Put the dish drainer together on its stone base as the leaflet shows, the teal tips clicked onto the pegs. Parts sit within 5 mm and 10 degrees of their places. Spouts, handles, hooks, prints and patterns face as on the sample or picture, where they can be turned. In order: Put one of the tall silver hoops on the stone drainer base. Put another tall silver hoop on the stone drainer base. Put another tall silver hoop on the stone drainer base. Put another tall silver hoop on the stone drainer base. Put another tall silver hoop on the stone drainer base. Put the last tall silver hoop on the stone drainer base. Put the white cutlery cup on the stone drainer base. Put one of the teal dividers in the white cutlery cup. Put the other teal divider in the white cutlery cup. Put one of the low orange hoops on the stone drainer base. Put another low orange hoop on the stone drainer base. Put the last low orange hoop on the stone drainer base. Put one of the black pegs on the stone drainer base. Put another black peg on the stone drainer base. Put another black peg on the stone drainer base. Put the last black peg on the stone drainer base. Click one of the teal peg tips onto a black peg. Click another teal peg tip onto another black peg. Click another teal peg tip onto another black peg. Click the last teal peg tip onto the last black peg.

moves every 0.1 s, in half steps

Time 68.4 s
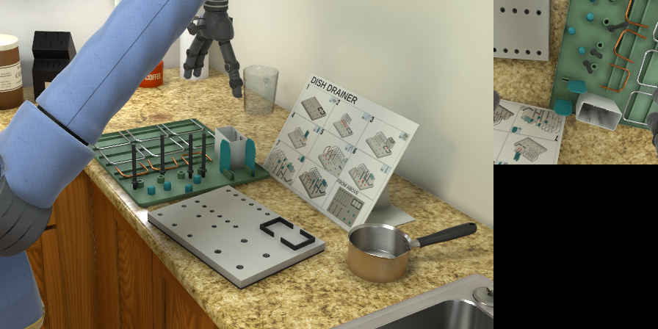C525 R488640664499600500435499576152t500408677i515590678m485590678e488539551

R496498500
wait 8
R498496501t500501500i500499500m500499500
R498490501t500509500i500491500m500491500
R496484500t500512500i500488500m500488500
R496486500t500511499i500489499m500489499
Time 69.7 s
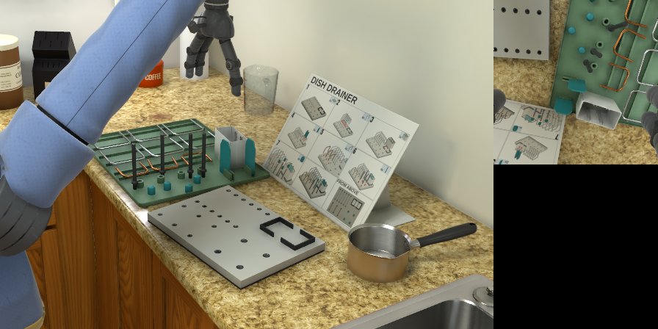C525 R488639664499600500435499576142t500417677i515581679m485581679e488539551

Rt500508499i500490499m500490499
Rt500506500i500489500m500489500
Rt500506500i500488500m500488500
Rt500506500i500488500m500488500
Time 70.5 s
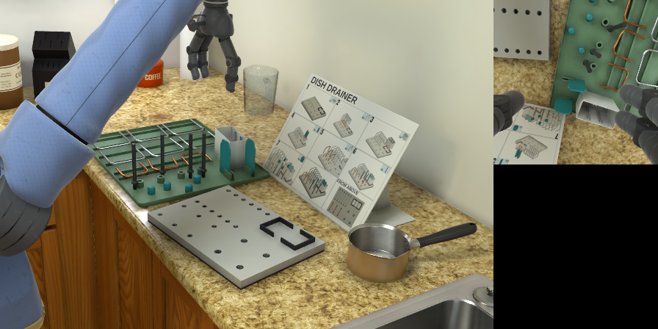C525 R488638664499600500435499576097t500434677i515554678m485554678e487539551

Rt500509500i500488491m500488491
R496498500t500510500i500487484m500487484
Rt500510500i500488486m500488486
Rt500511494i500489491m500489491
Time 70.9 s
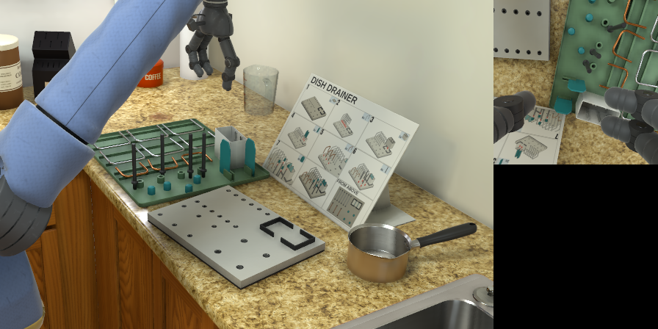C525 R487638664499600500435499576064t500448677i515535663m485535663e487538551

R496494500t500512488i500490497m500490497
R496486500t500512484i500488499m500488499e500492504
R496474501t500512488i500489500m500489500e500480506
R496464501t500509493i500495500m500495500e500468506
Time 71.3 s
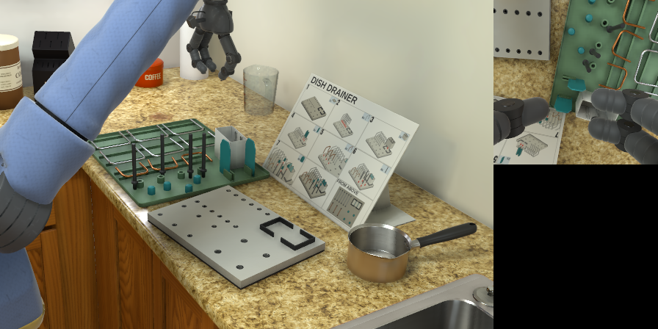C525 R487635664499600500435499576034t500465661i515521660m485521660e487536551

R496458500t500507498i500497500m500497500e500464506
R497448499t500505500e498460505
R497446499t500505500e498460505
R496452500t500508500i500499500m500499500e498462507
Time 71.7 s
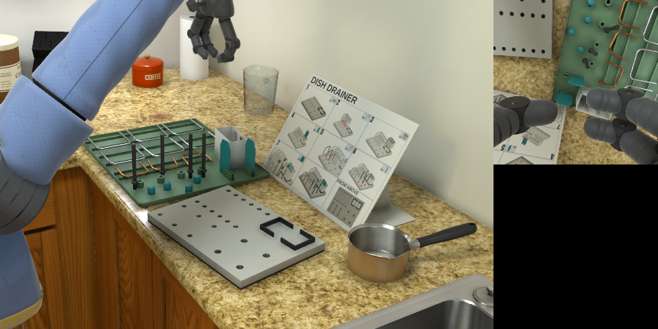C525 R487626664499600500435499576025t500472659i515519660m485519660e486527551

R496456501e500464506
R496458501t500506500e500464506
R496460500t500502499i500497499m500497499e502464506
R496458500t500505497i500494498m500494498e500464506
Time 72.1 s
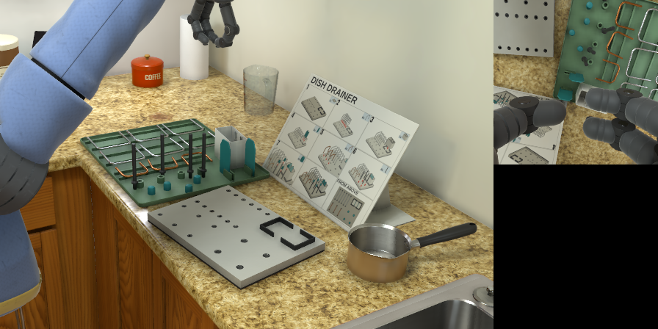C525 R487617664499600500435499576016t500479659i515518660m485518660e486518551

R497456499t500508495i500492496m500492496e500464506
R496458500t500500501i500502501m500502501e500464506
R496458500i500505502m500505502e500464506
R496458501e500464506
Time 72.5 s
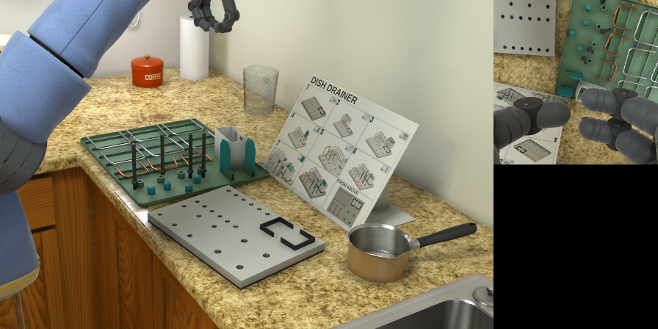C525 R487608664499600500435499576011t500482657i515516659m485516659e486509551

R496456501e500464506
R496458500e503464507
R496456500e502462506
R496454500e500462506
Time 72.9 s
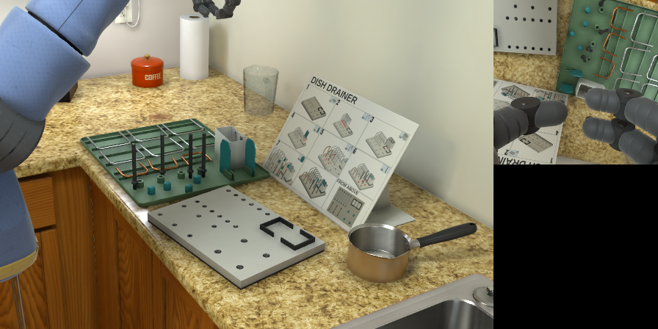C525 R487600664499600500435499576014t500481658i515518660m485518660e486500551

R496456500e500464506
R496458500e503466507
R496458501e500464506
R496456501e500462506
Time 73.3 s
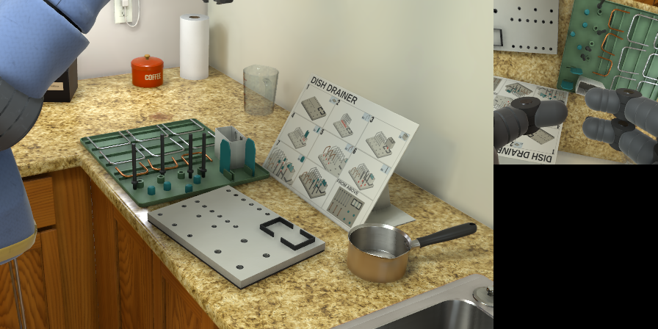C525 R487590664499600500435499576014t500481658i515518660m485518660e486492551

R496456500e500462506
R496460500e503464507
R496468500e507468508
R496478500e505480509
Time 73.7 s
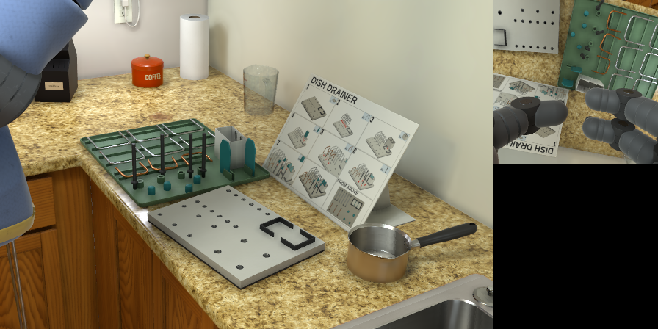C525 R487582664499600500435499576014t500481658i515518660m485518660e487483551

hold
hold
R498496501
hold
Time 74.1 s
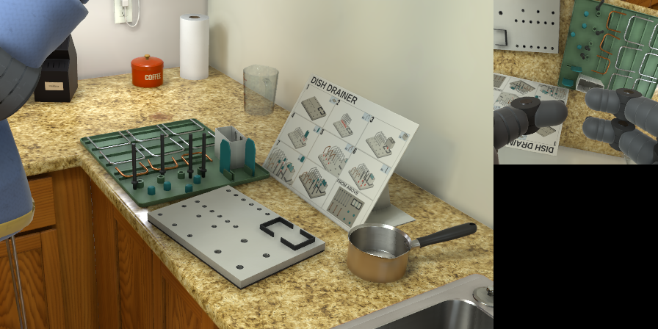C525 R487581664499600500435499576014t500481658i515518660m485518660e487482551

R496496500
B500501501
B497506509
B490516526
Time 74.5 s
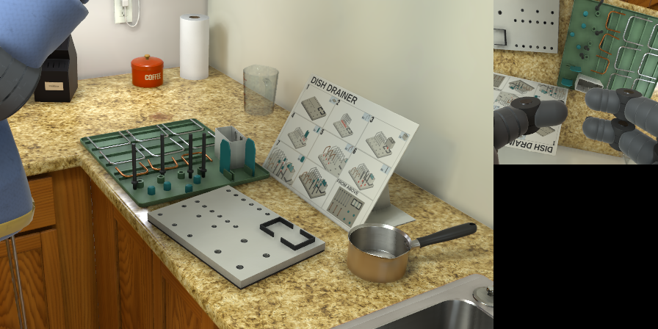C525 R487581664499600500435499576014t500481658i515518660m485518660e486482553

B483527543
B479535555
B478537558
B480534553
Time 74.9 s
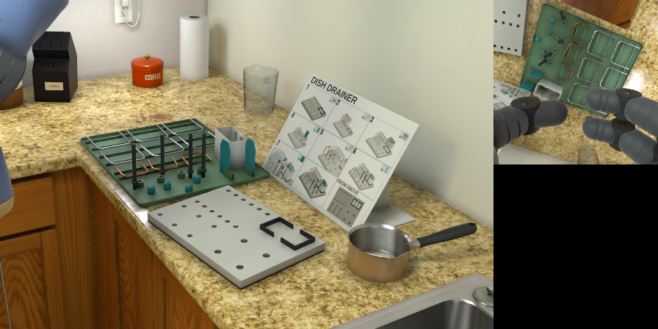C525 R446581688499600500424499565014t500481658i515518660m485518660e463482576

B486525538
B493513520
hold
hold
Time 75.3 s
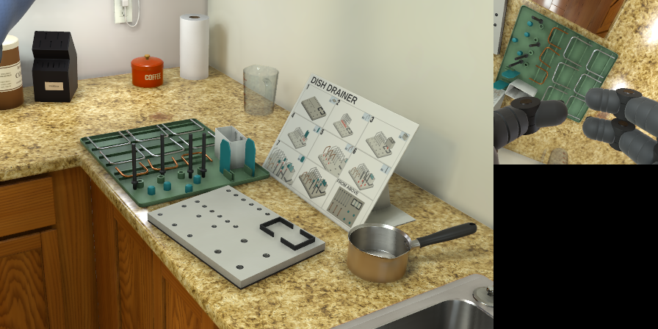C525 R427581695500600500420500560015t500481658i515518660m485518660e453482585

hold
hold
hold
hold
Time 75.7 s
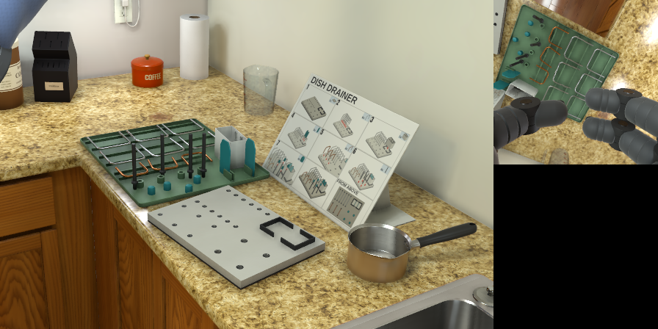C525 R428581695499600500420499560015t500481658i515518660m485518660e453482586

hold
hold
hold
hold
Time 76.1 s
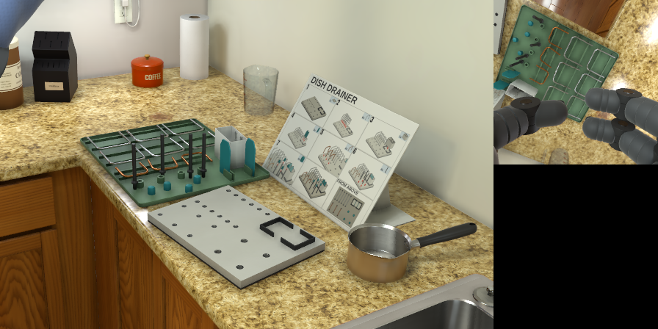C525 R428581695499600500420499560015t500481658i515518660m485518660e453482585

R493506498
R492518497500502500500
R494536496500504500500
R498552494500506500500
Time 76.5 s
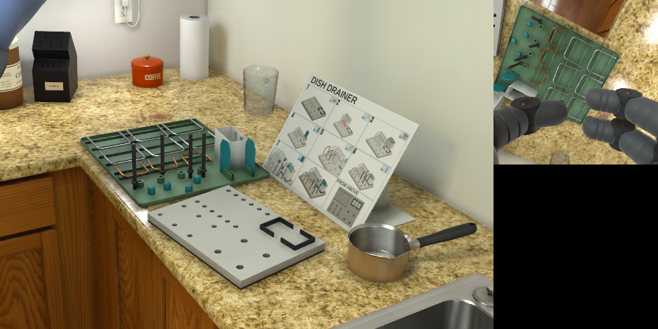C525 R428584695499600500420499561015t500481658i515518660m485518660e455484586

R499576492500508500500
R498592490500510500500e540548519
R498604488500510500500e538552522
R495606487501510497500
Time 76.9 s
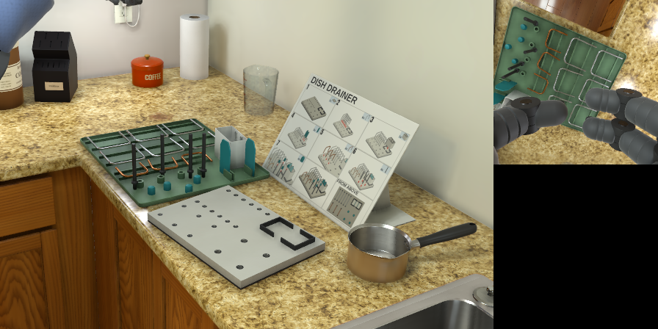C525 R428601693499600500424499565015t500481658i515518660m485518660e463493589

R495612487502512499500
R497612486500512500500e540568525
R497612486500510500500e532566526
R495610487500510500500e530568527
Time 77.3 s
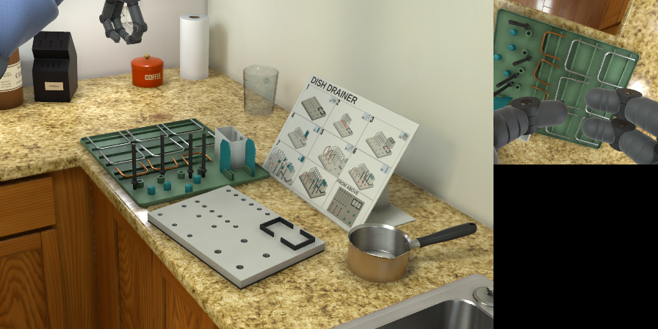C525 R428629690500600500431500572015t500481658i515518660m485518660e471506594

R495610487502512499500e530572527
R498610488502512499500e527574526
R497612486500512500500e523574525
R498610488500512500500e520574524
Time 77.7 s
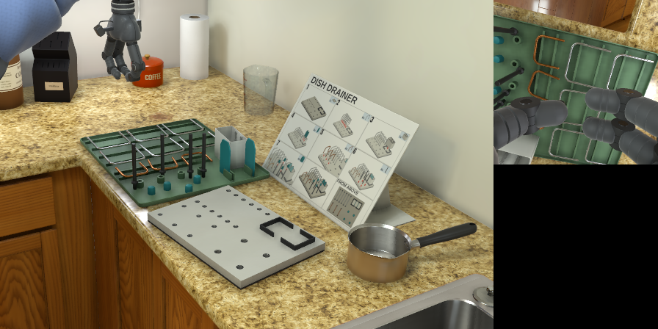C525 R428653688500600500437500578015t500481658i515518660m485518660e476521600

R498610488502510499500e518578525
R497612486502510499500e519580522
R497610486502512499500e514580525
R497608486500512500500e509580524
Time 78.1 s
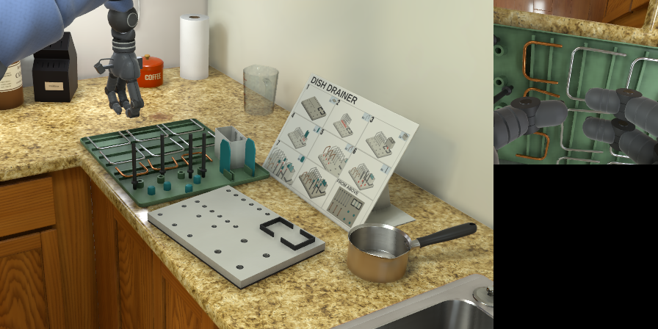C525 R428677685500600500444500583015t500481658i515518660m485518660e479537605

R496600489500510500500e508576521
R496590491502508499500e507570517
R497572493502506499500e503558514
R498552494502504499500e502546510
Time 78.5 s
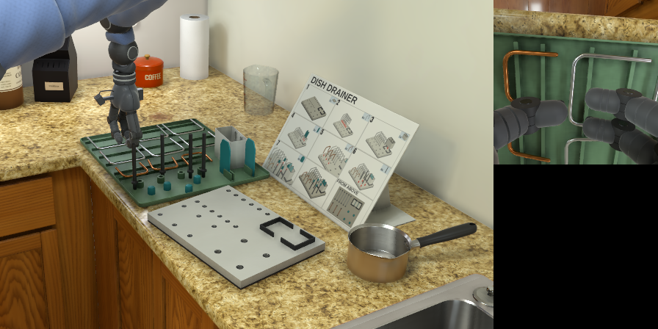C525 R428697683500600500449500586015t500481658i515518660m485518660e480550609

R498532494502504499500e502530506
R497518497
hold
R497500499
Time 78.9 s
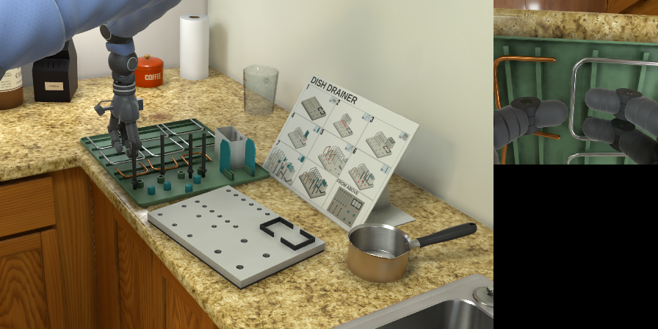C525 R427702682500600500451500587015t500481658i515518660m485518660e481554609

hold
hold
R500506500
R502516499
R502520499
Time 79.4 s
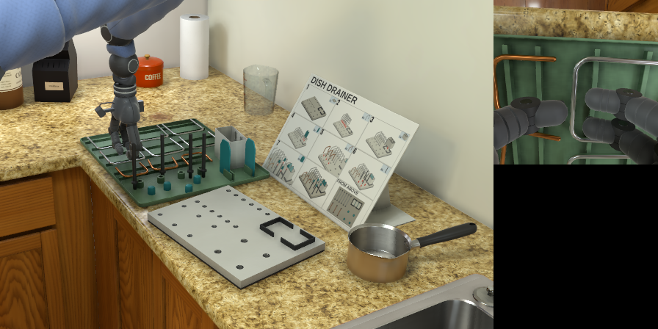C525 R428704682500600500451500587015t500481658i515518660m485518660e481555610

R500520500
R498516501
R498512501
R498504501
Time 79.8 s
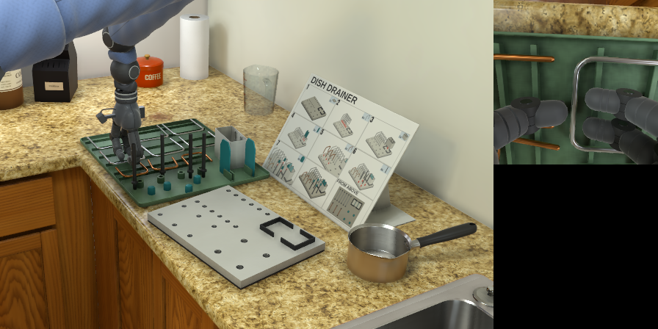C525 R429708683500600500451500587015t500481658i515518660m485518660e481559610

R497500499
Rt500505500i500496500m500496500
Rt500506500i500495500m500495500
R497500499i500495500m500495500
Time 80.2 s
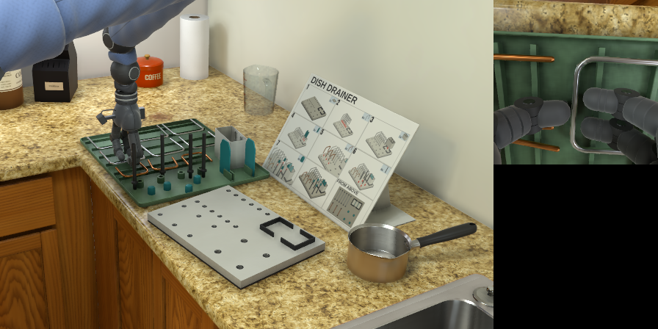C525 R429708682500600500451500587008t500485658i515515660m485515660e481559610

Rt500504500i500495500m500495500
Rt500503500i500495500m500495500
Rt500503500i500495500m500495500
Rt500504500i500496500m500496500
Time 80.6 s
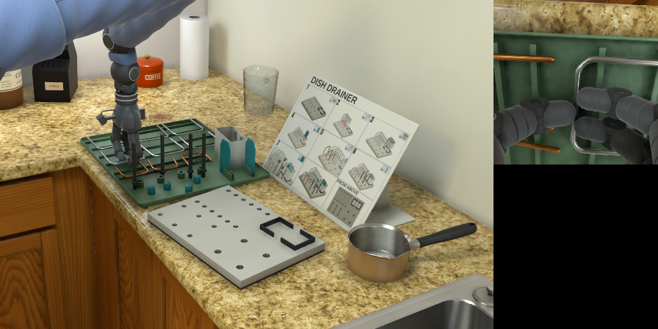C525 R429709682500600500451500587000t500488659i515510660m485509660e481559610

R496498500t500500499i500500499m500500499
R496500500t500502497i500499498m500499498
Ri500498498m500498498
R497500499t500503498m500497499
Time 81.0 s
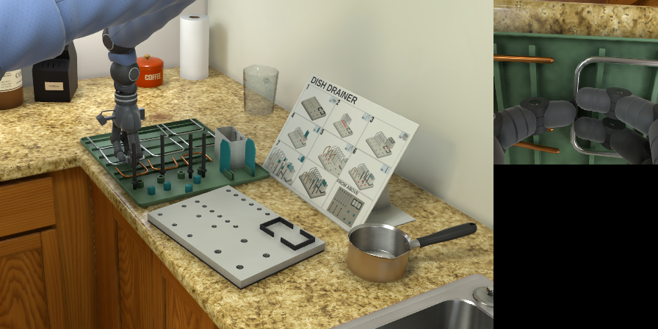C525 R428709682500600500451500587000t500488658i515509659m485509660e481559610

hold
hold
hold
R497490499
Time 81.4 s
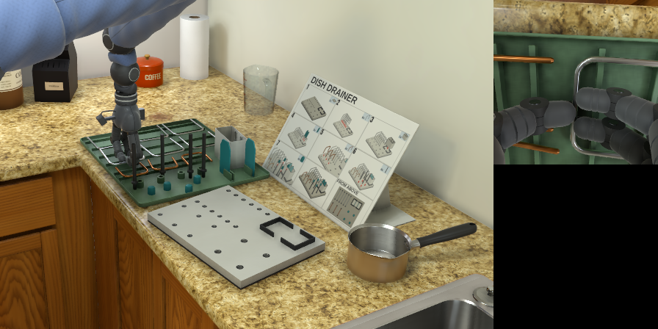C525 R429709682500600500451500587000t500488658i515509659m485509660e481559610

R497482499
R498468501e496480500
R498454501
R496438500
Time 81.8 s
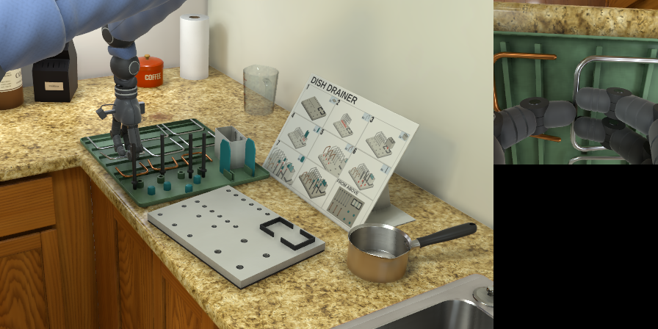C525 R429703683500600500451500587000t500488658i515509660m485509660e481555609

R497428499
R499418496e501448485
R501412497e500442483
R504404494497500499500e502440478
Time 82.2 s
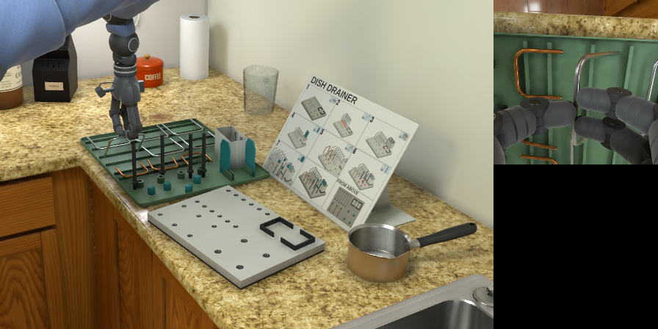C525 R429687682500600501451499587000t500489658i515510660m485510661e482543605

R510400487e506440472
R517402478497498499500e510438464
R527404470496498500500e512438459
R539414461495498498500e516444453
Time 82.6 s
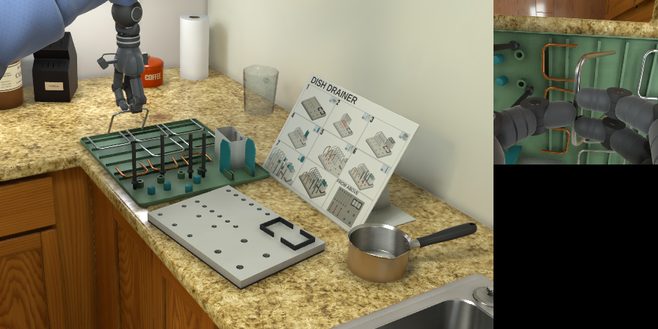C525 R433667678501600499450501587000t500489658i515510660m485510661e484529597

R546424452494498496500e521448449
R557440443494496496500e526458445
R563454437492496497500e528464444
R570468432492496495500e530474443
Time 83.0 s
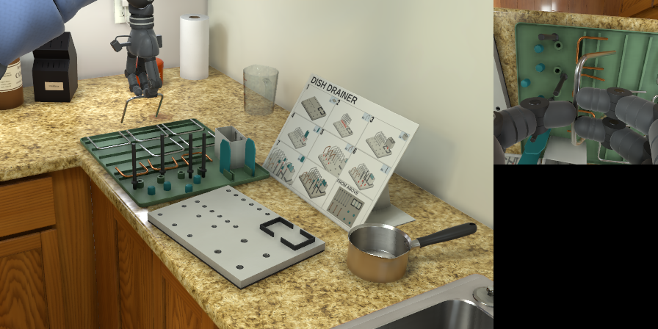C525 R445654667503600496448505585000t500489658i515510660m485510661e490518584

R573480429492496495500t500502500i500496498m500496497e530480445
R572490427492494495500e532488445
R574496426492494495500e532492445
R574500426492494495500e531494447
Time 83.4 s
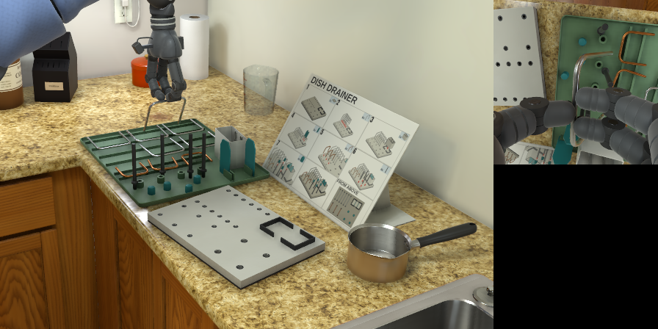C525 R462651651507599491445511583000t500488659i515509660m485509660e497515571

R574502426492496495500e529496448
R574502426492496495500e528496446
R576502425492496495500e527498447
R574502426492494495500e525500448
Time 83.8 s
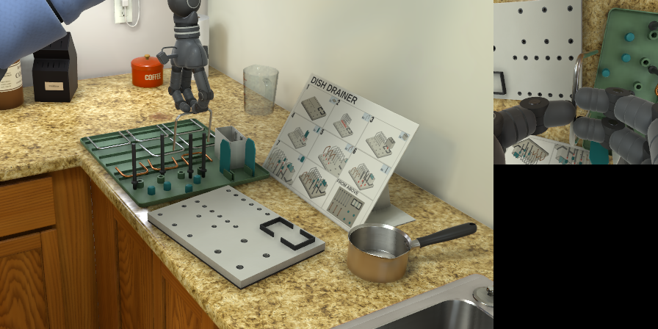C525 R479652635510599486443517580000t500488659i515509660m485509659e503513558

R574504426493494492500e525502448
R574504426493496492500e525504448
R572508427492496495500t500504498i500498499e524506450
R569520430492496495500e524512456
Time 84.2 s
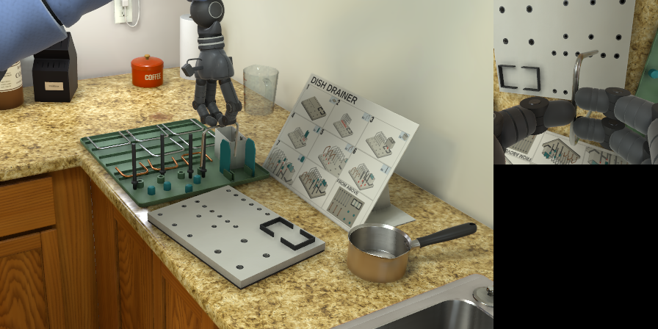C525 R495654619514597482440523577000t500488659i515509660m485509660e509513546

R565530436493496494500e522520463
R556546444494496496500e523530476
R545558455496496495500
R532566466496496495500e528554495
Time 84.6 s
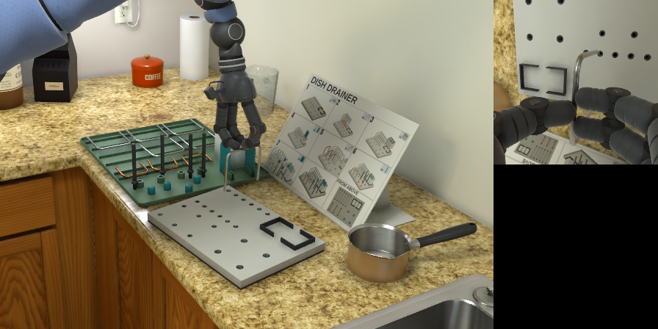C525 R508664607517596478439528574000t500488659i515509660m485509660e513518539

R519568478e536576494
R510560487e531570497
R503546492
R499528496
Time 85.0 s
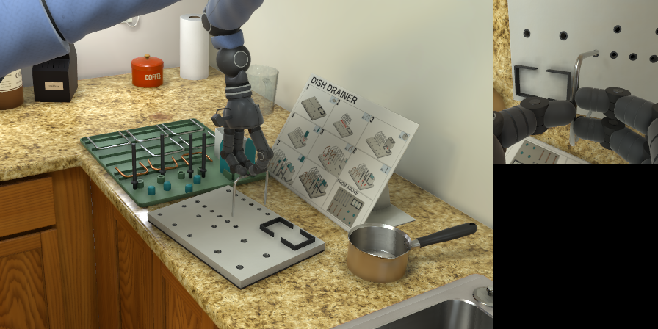C525 R512677604518596477438529573000t500488659i515509660m485509660e519530539

R496514500
hold
hold
hold
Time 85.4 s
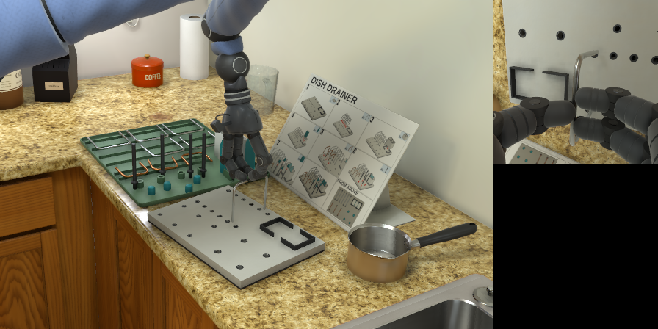C525 R512680604519596477439530573000t500488659i515509660m485509660e519532540

R499500498m500498499
R502502499
R504502499
R504502499
